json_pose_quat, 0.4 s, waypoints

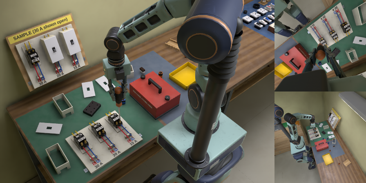R 328 184 1019, 0 0 -100, 32 95 0, 32. Base. Camera -399 664 1920, 55 -44 -71, -62 -79 1
{"arm": {"position": [0.328, 0.184, 1.019], "rotation": [0.000, -0.162, -0.987, 0.002], "gripper": 0.032}, "base": [0.000, 0.000, 0.000]}

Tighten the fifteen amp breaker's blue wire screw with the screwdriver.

{"arm": {"position": [0.325, 0.182, 1.016], "rotation": [0.002, -0.568, -0.823, 0.001], "gripper": 0.000}}
